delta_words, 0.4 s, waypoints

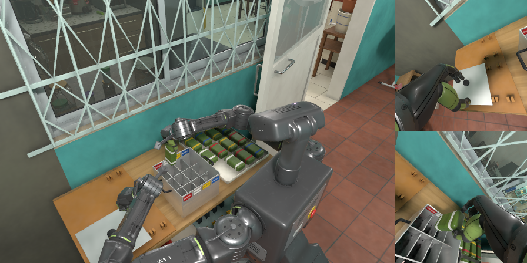R -122 819 929, 9 97 22, -62 -12 78, 33, tips 14 15 124, 15 80 125, 6 45 63, -10 43 56, -22 42 51. L -240 871 638, -1 100 1, 88 1 -47, 50, tips 15 -14 124, 24 -79 125, 7 -79 125, -10 -40 66, -22 -39 60. Base. Camera 1089, 0 62 78, 100 1 0

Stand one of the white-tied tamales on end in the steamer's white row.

R right 1 down 67 away 3 tipright 1 close 16t500509499i501491499m500500500r500499500l500500500 L right 0 close 1t500500500i500500500m500500500r500500500l501500499 B500500500
